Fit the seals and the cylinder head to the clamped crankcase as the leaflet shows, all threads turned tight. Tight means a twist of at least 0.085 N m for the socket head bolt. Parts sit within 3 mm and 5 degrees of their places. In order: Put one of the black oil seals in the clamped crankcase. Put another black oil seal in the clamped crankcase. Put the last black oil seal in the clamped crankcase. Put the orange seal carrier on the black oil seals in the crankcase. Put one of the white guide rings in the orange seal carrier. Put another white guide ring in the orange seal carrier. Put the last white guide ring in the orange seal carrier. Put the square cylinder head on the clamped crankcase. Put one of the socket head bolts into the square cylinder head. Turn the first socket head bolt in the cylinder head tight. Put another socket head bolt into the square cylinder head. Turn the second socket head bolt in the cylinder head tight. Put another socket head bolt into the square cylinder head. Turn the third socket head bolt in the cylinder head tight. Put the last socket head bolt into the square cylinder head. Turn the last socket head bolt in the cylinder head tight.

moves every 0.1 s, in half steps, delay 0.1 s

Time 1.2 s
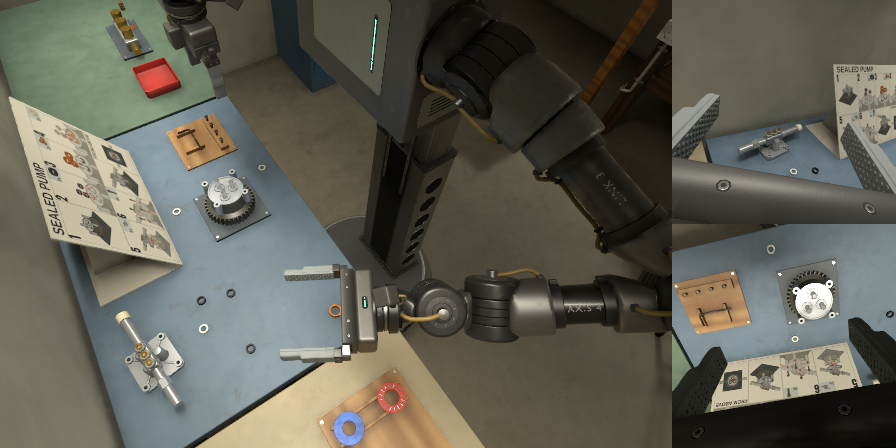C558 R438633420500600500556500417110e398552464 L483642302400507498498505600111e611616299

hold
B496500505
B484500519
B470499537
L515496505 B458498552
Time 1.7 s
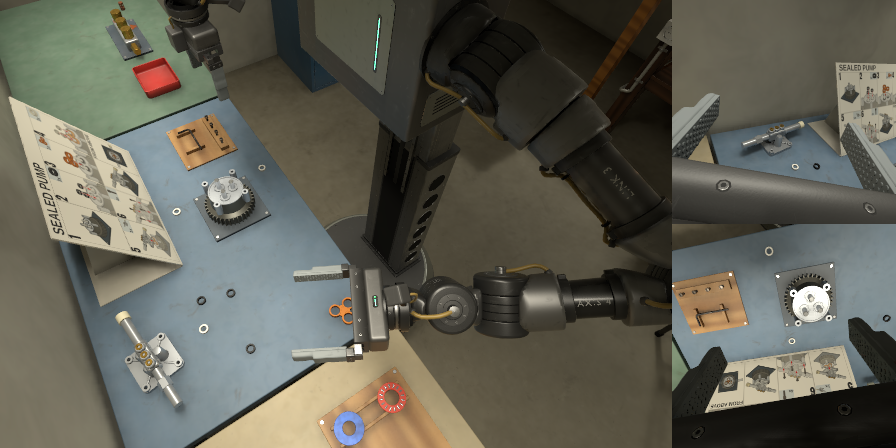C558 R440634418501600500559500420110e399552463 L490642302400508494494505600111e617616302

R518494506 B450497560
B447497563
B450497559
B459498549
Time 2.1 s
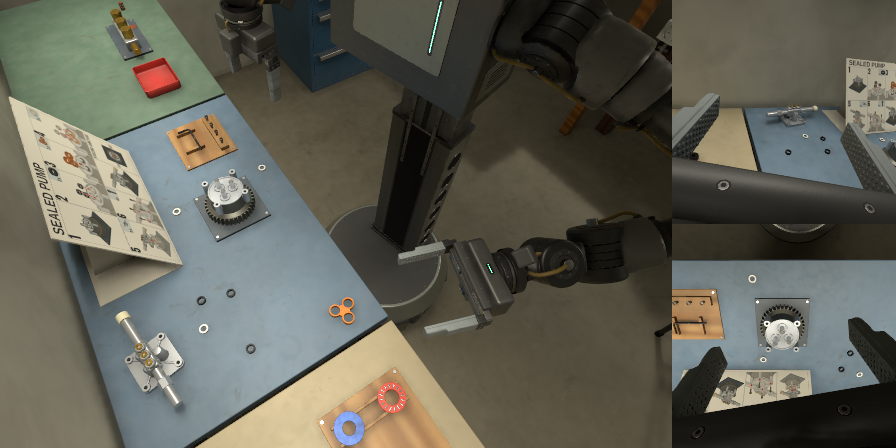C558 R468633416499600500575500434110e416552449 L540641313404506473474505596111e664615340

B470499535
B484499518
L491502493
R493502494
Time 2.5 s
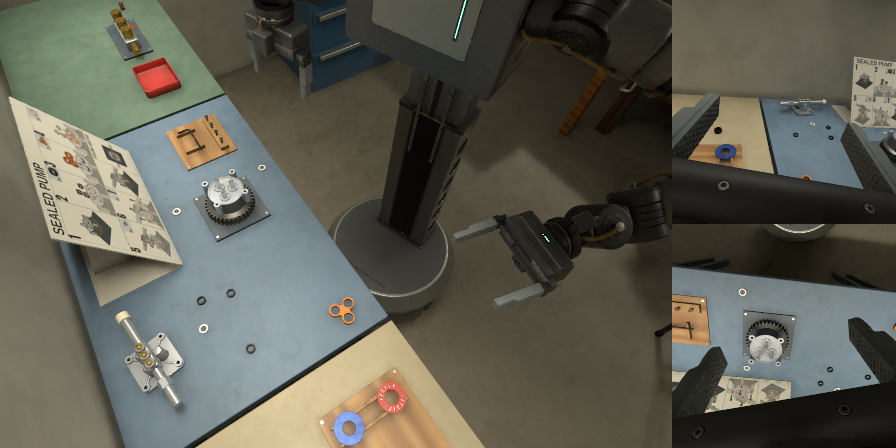C558 R475633417500600500579500439110e423552446 L555641319406507467467506594111e677615355

hold
L498500501
hold
hold
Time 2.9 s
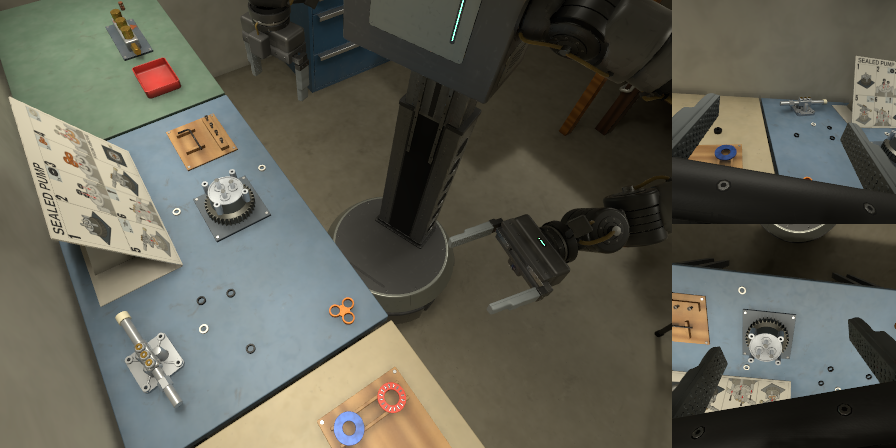C558 R474633417500600500579500439110e422552446 L553641318406507467467505594111e677616355

hold
hold
hold
hold
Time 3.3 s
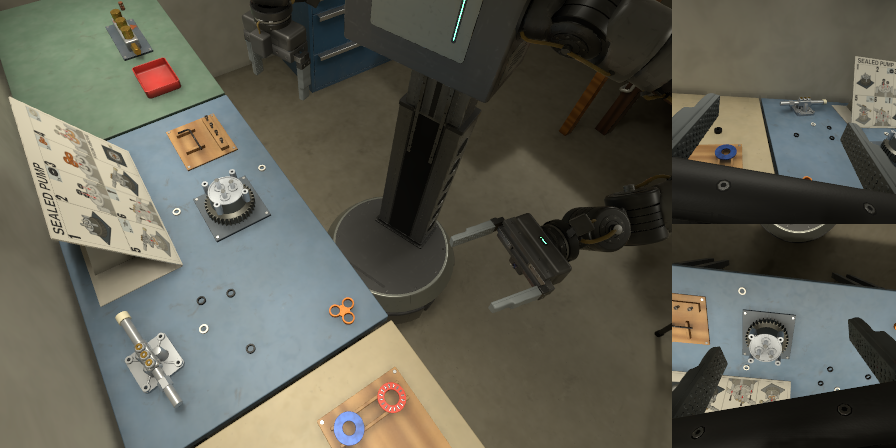C558 R474633416500600500579500439110e422552446 L553642318406507467467505594111e677616355

R500500500500502500500
R499508487501510497500e503498497
R498518468504524494460e506496493
R494528440506544489460e507500486
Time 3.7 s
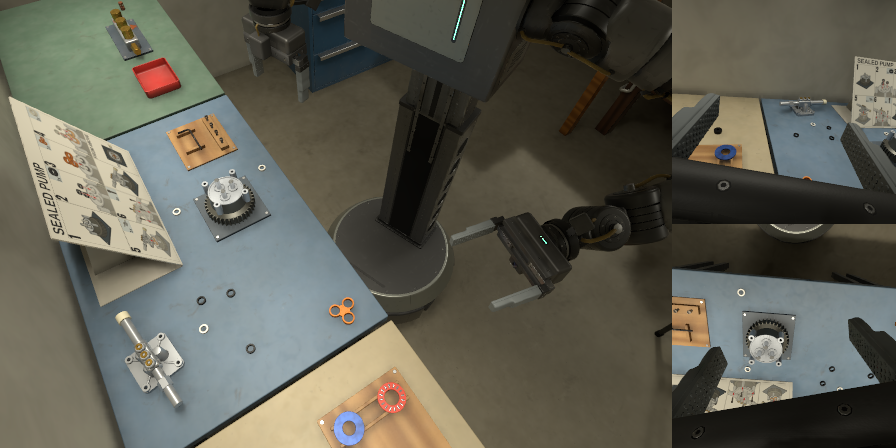C558 R474635414502600501574499433110e423551446 L554641319406507467467505594111e677616355

R490536415506562482460e501524478
R490540400504576479460e491548473
R490542394505584476460e488564471
R488542390502586475460e490568472
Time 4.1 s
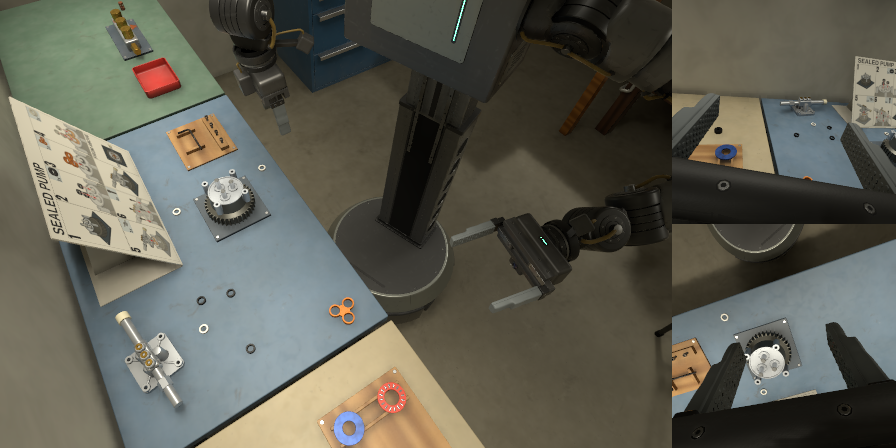C558 R473643395517599501532495405070e422559440 L553642318406507467467505594111e677616355

R487544388500586474460
R488548390498584475472
R488552390497580477500
R487558393493578479500
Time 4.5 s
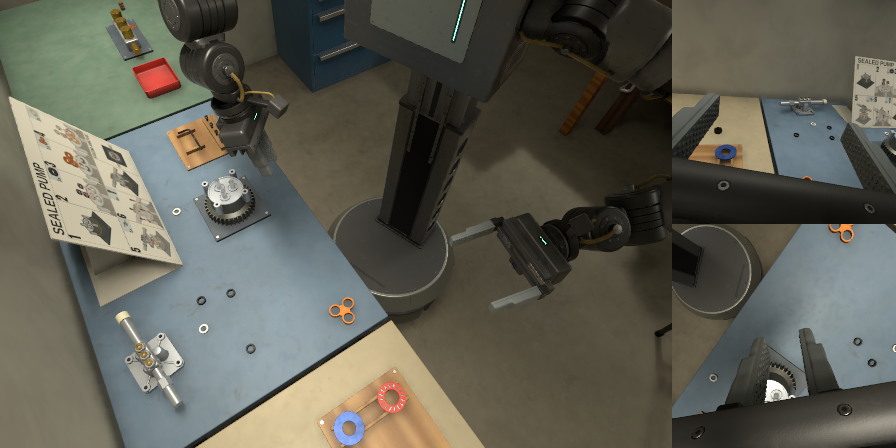C558 R470653372530594487474495404028e421574435 L553641319406507467467505594111e677616355

R487562393490574481500
R484568396487572484500
R484570400486568487500
R485574402484568487500
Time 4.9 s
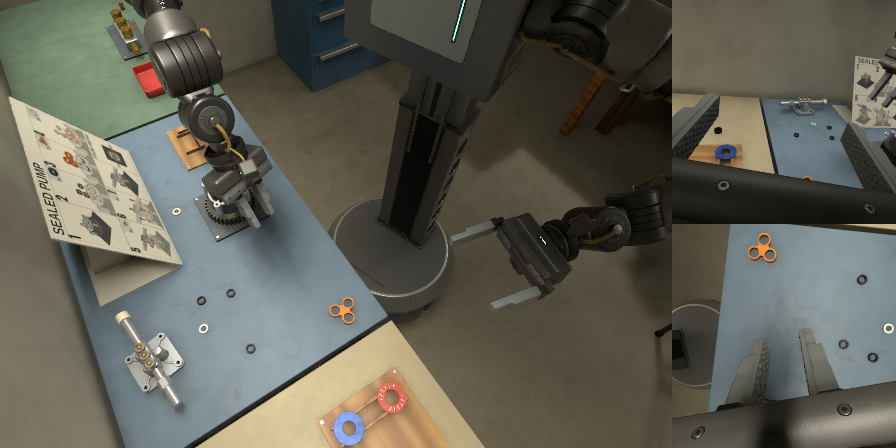C558 R467666351529589465430495429028e422591430 L553641319406507467467505594111e677616355

R484574405483564490500
R483576407481562491500
R480574413482560493500
R482570421483556492500
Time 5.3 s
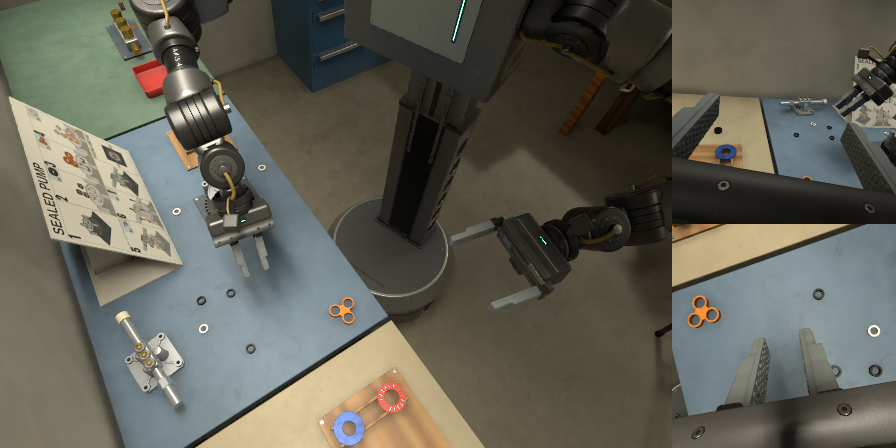C558 R463682332515582446406495466028e428608425 L553642318406507467467505594111e677616355

R485566428486552493500
R486564436486546493500
R488562442487542495500
R488560451488538497500
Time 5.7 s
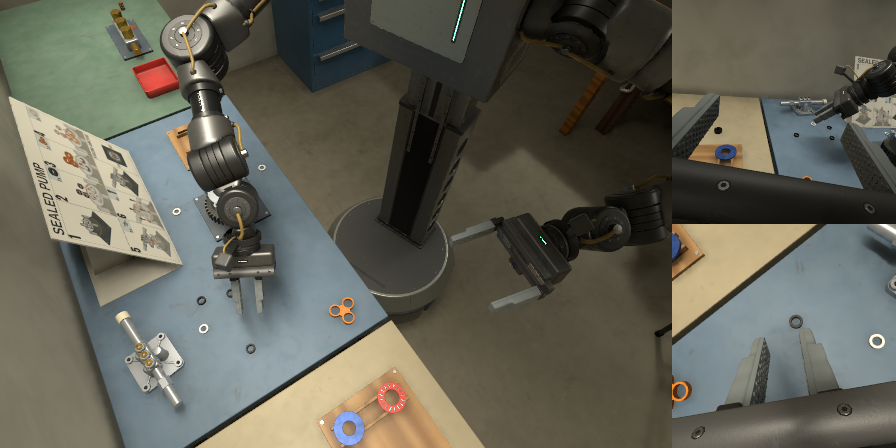C558 R460695318500577436400498499028e439621419 L553641318406507467467505594111e677616355

R491556458488532498500
R492548471491524499500
R496534480496516500500
R498518490
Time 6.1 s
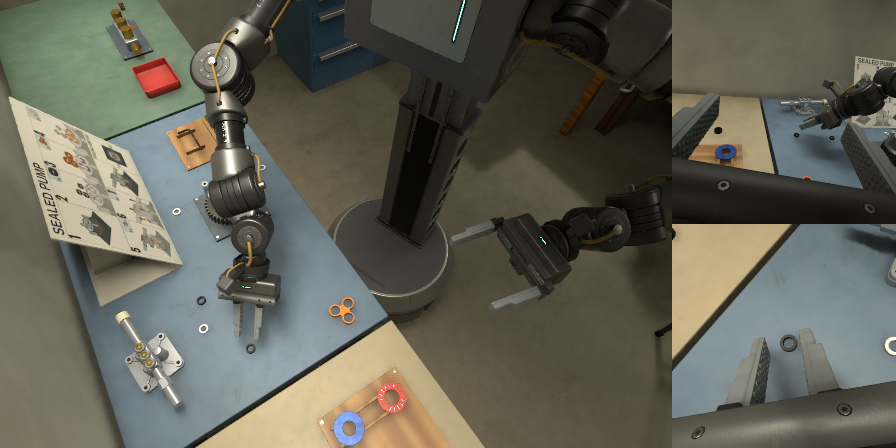C558 R458705312489574433401500516028e449630415 L553642318406507467467505594111e677616355

R501508497498504501500
hold
hold
R498498501
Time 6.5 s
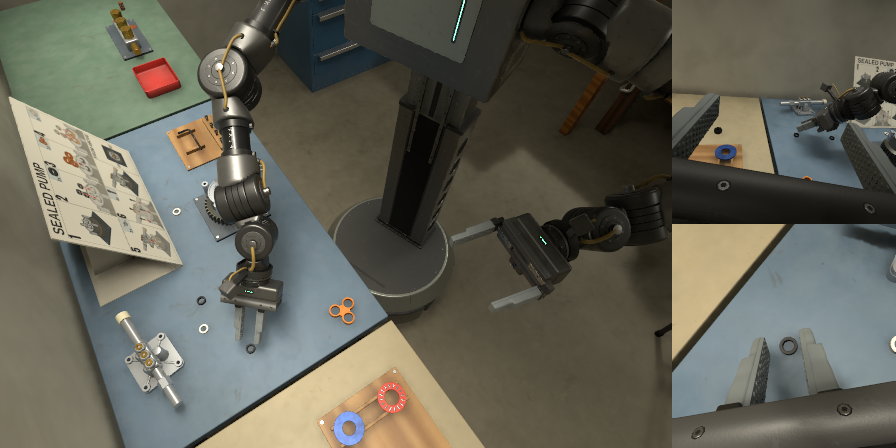C558 R458706311487573433402500518028e451631414 L553641319406507467467505594111e677616355

hold
hold
R500498500
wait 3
R498512494
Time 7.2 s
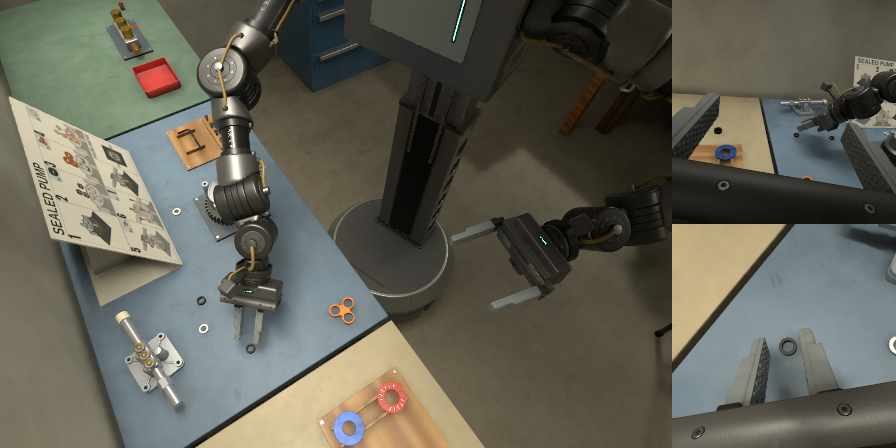C558 R458706311487573433402500518028e450630414 L553641318406507467467505594111e677616355

R498524490
R499534487
R500536485
R500534489
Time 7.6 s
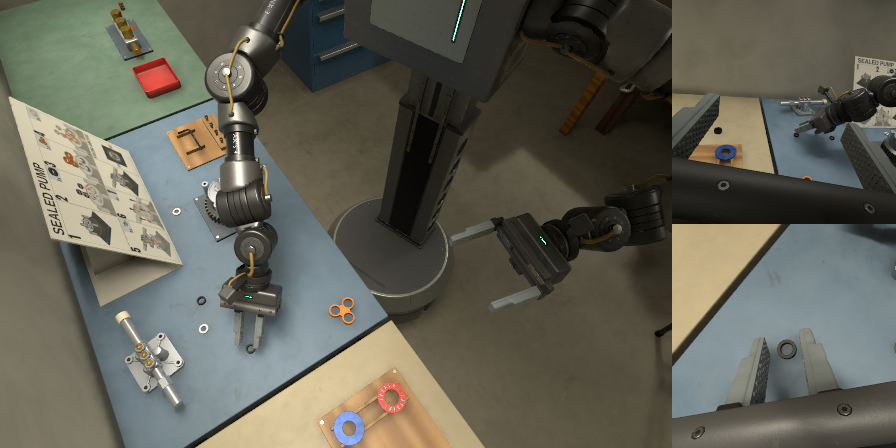C558 R457711309487573433402500518028e458634412 L553641318406507467467505594111e677616355

R500524494
hold
R500504500
hold
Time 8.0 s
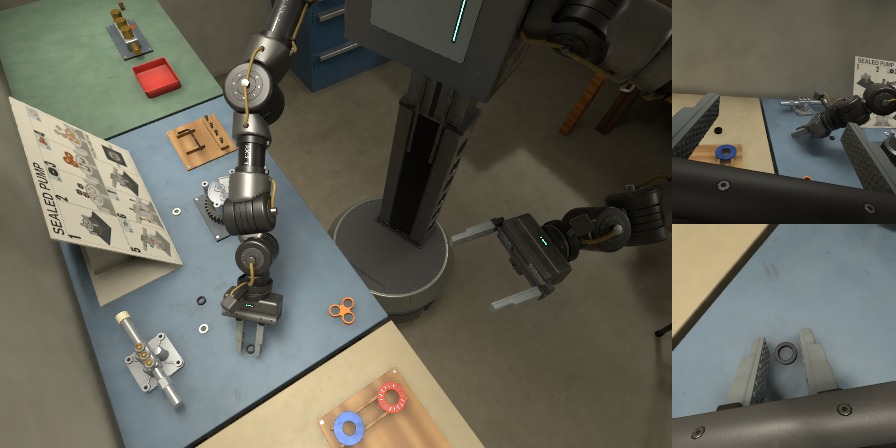C558 R457715308487573433402500518028e462635410 L553641318406507467467505594111e677616355

hold
hold
R500498500500500500486
hold
R498500501
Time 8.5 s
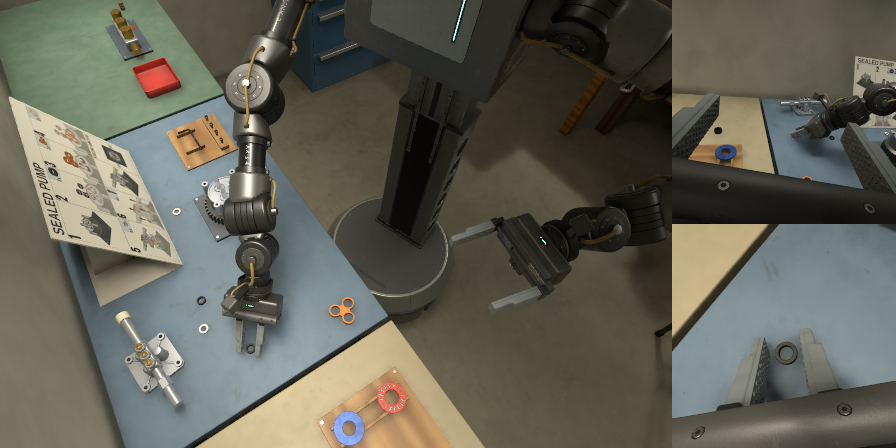C558 R458715308487573433402500518024e462635410 L553641318406507467467505594111e677616355

hold
hold
hold
R499492503
R497476508
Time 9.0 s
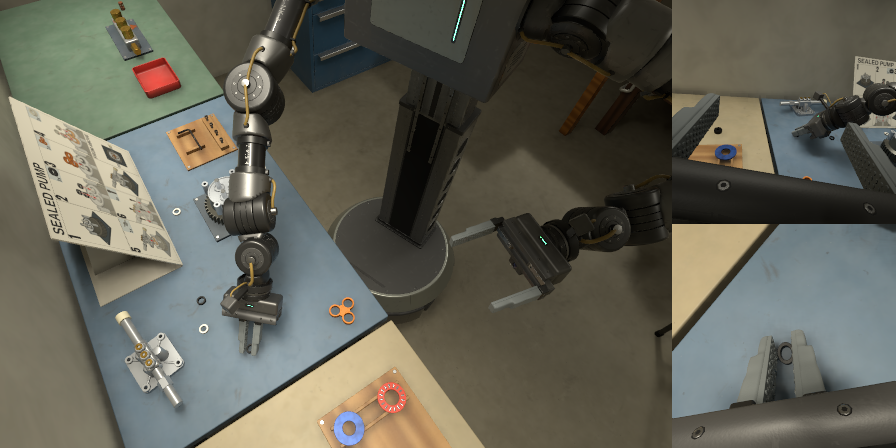C558 R457715308487573433402500518015e461635411 L553641318406507467467505594111e677616355

R494452518
R491430530
R487414540
R485408552
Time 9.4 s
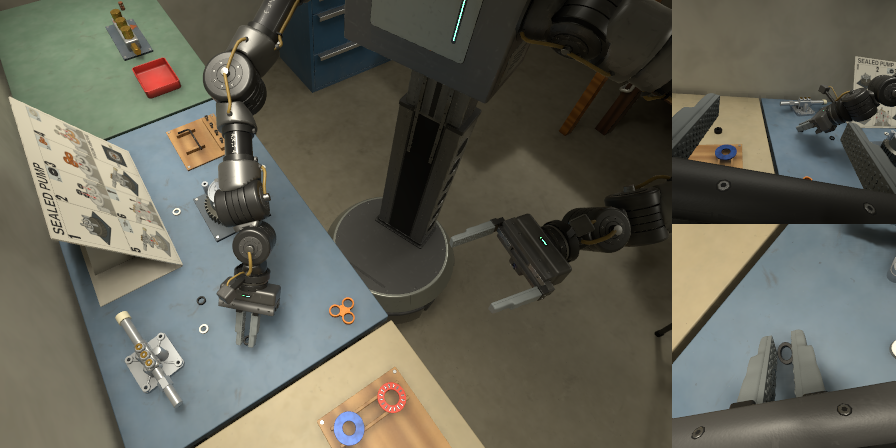C558 R456705312487573433402499518015e446628417 L553642318406507467467505594111e677616355

R482414566500498500500
R478422577
R475436589501496497500
R472452599
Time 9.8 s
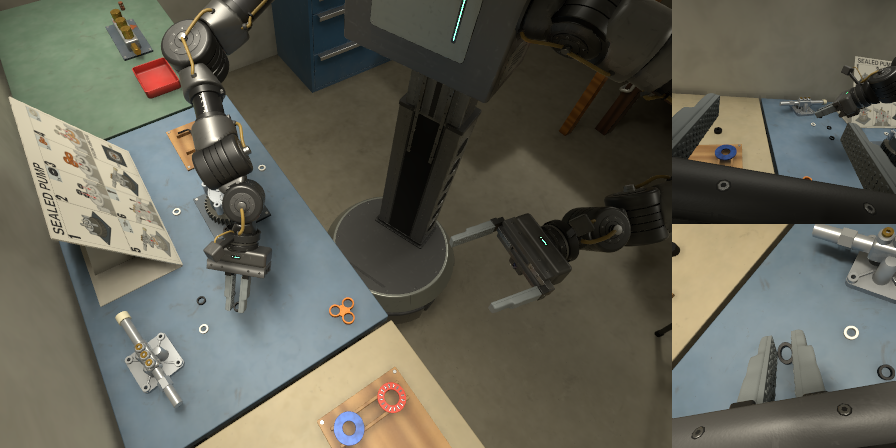C558 R452688326488573432402499517015e428620430 L553642318406507467467505594111e677616355

R468468605500498500500
R469478606500498500500
R470484608502496499500
R468488609502496499500
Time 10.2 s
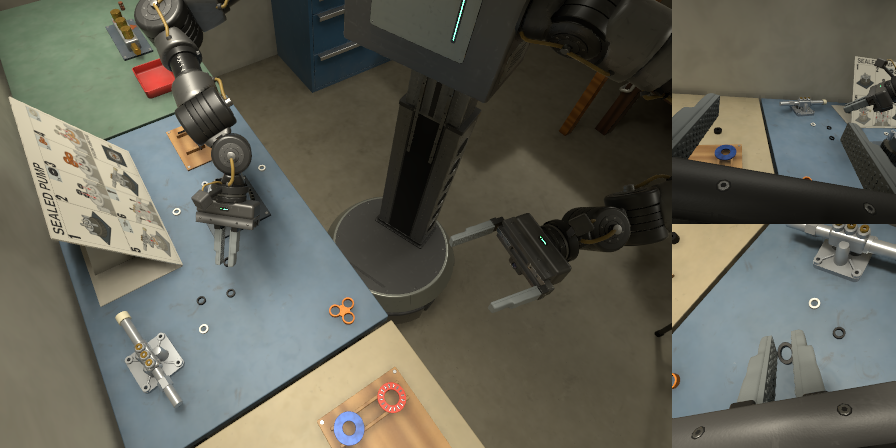C558 R447682345489573432401500516015e418618443 L553641319406507467467505594111e677616355

R468490609
R469490611500498500500
R471492610500496500500
R468494609
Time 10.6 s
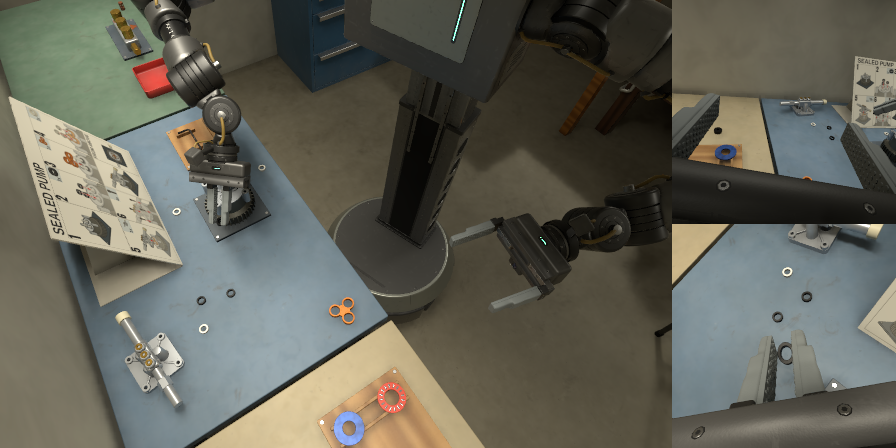C558 R440679370490573432401500514015e408615471 L553641318406507467467505594111e677616355

R470498604
R471506601502496499500
R474518592
R478534577
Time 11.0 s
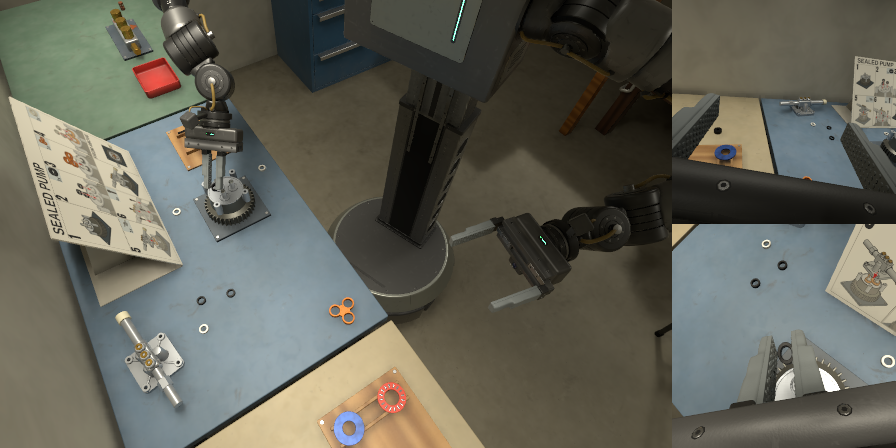C558 R434679388492573432401500512015e406613489 L553641319406507467467505594111e677616355

R485542552500498500500e510510559
R492542527e506510530
R497532508
hold
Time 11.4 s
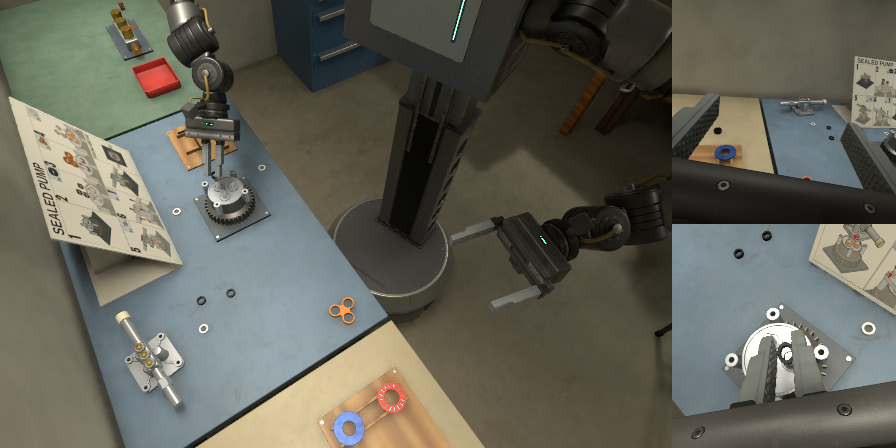C558 R431687401493573432401500510015e408615502 L553641319406507467467505594111e677616355

R500504500
hold
hold
hold
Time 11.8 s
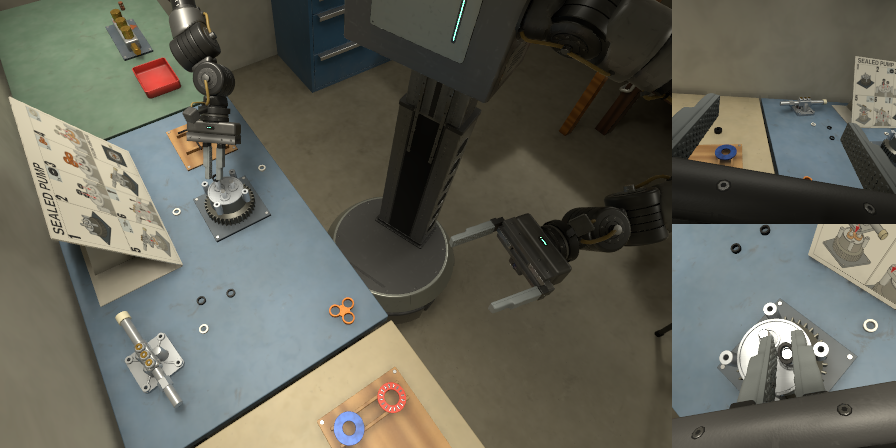C558 R431688400493573432401500510015e408616502 L553641318406507467467505594111e677616355

hold
hold
R502500499
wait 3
R500506500
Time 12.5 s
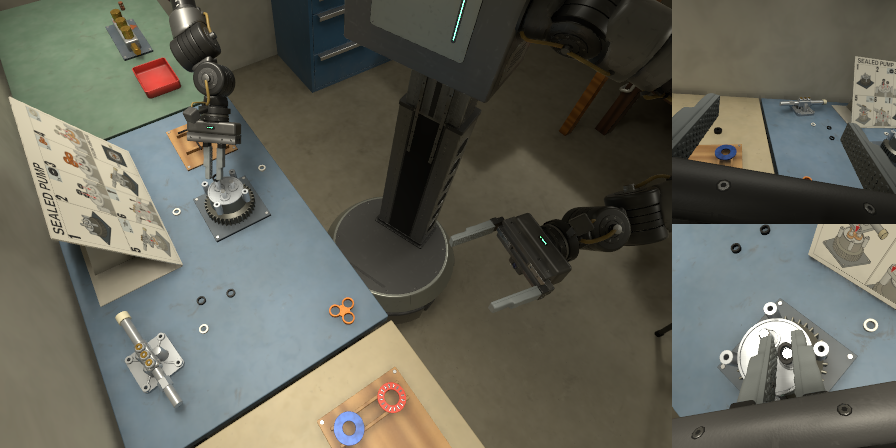C558 R431688400493573432401500510015e408616502 L553641319406507467467505594111e677616355

R500510500
R500510500
R500504500500500500503
hold
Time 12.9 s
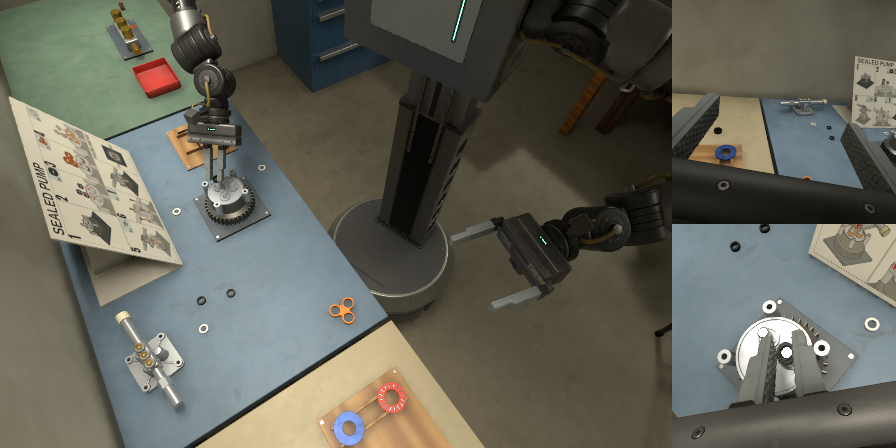C558 R431689400493573432401500510016e408617502 L553641319406507467467505594111e677616355

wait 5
R499500498500500500505
hold
hold
hold
hold
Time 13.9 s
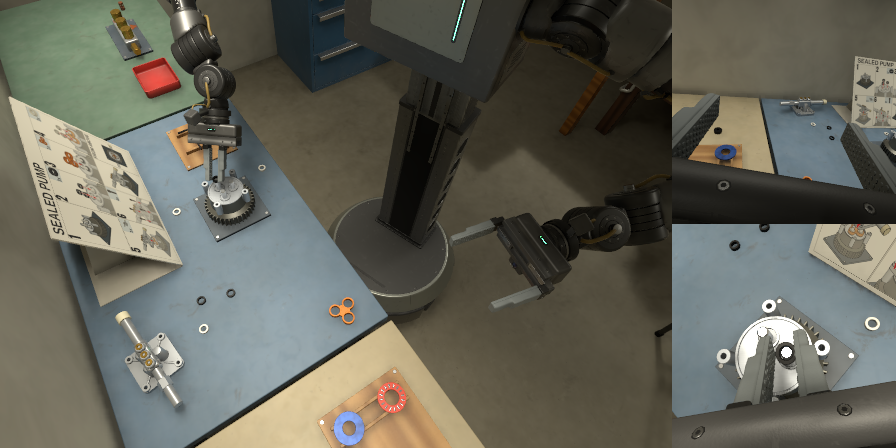C558 R431690400493573433401500510018e408617502 L553641319406507467467505594111e677616355

hold
R500500500
hold
R501500502504500498500
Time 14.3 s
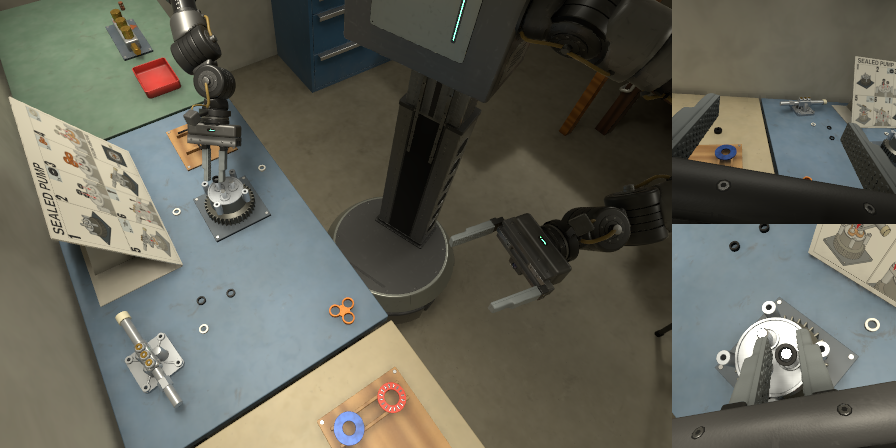C558 R431690400493573432401500510023e408617502 L553641318406507467467505594111e677616355

R502498504512500497500
R503498501523500497500
R503498501533500497500
R501498502540500498500
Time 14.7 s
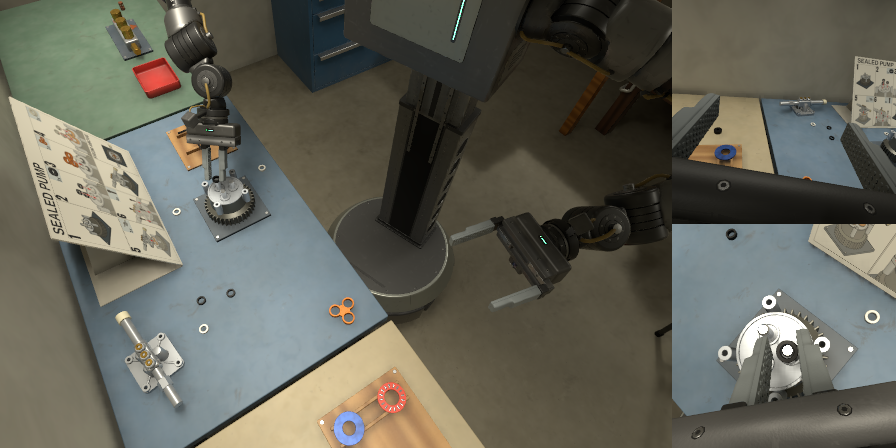C558 R431689401495582443401501510023e406613494 L553641319406507467467505594111e677616355

R499496503546500496500
R498498505548500495492
R498500505549500497500
R500500506549500497500e511462391
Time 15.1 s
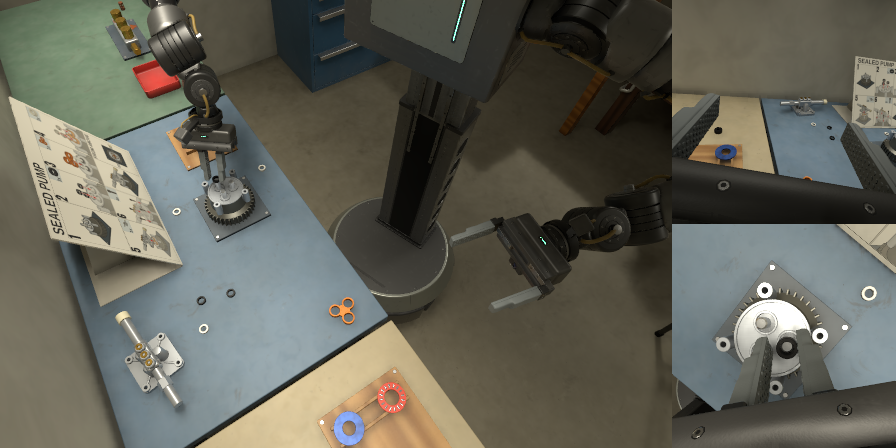C558 R431689401497596471400500510023e406606473 L553641318406507467467505594111e677616355

R500498506546502496500e517454395
R500498504538502497500e518456414
R501500502525500498500
R501506502514500498500e511480460
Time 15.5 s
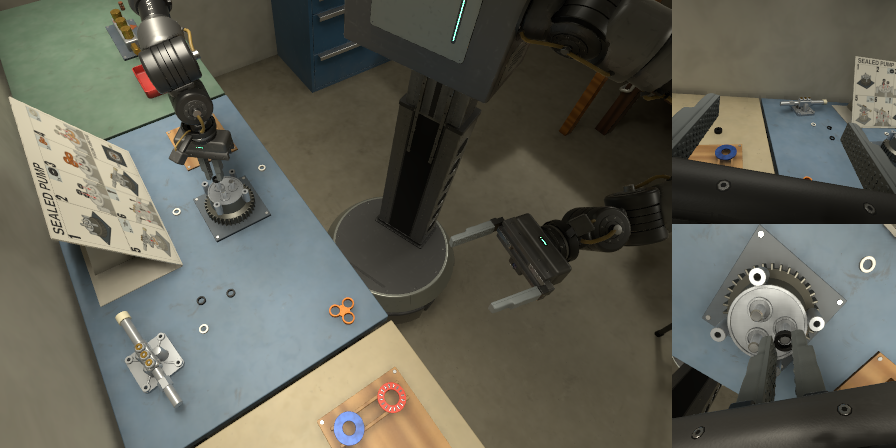C558 R431689402499600495401500511015e408600458 L553642318406507467467505594111e677616355

R499512503506500500500
R499520503
R499526503
R501532502
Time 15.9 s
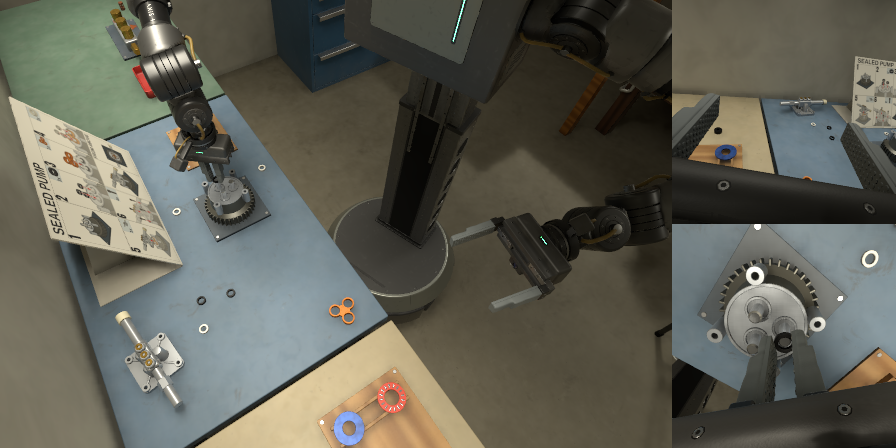C558 R431690402500600499401500510015e410597453 L554641319406507467467505594111e677615354

R499542503
R499550503
R500542504
R500530504
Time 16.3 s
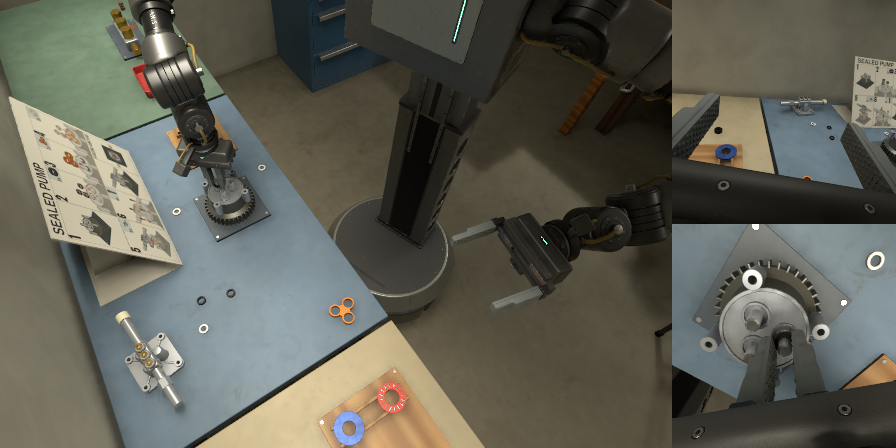C558 R431696402500600499401500510016e410601453 L553642318406507467467505594111e677616354

R500524504
R500522504
R499524503
R499522503
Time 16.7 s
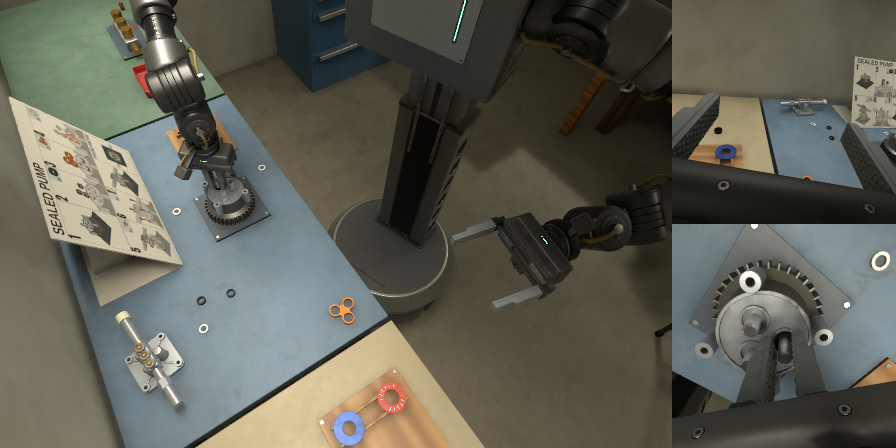C558 R431697402499600499401499511016e410602453 L554641319406507467467505594111e677615354

hold
hold
R500508504
R500492504e499486498
R500470504
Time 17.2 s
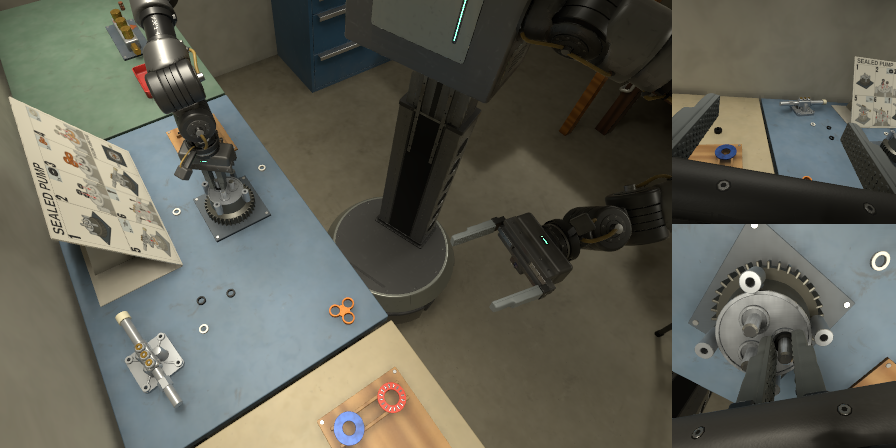C558 R431697402500600499401500510016e410601453 L554642318406507467467505594111e677616354

R501446497498500501513
R501428478492502501500
R501424450481502501500
R496448419473504503500
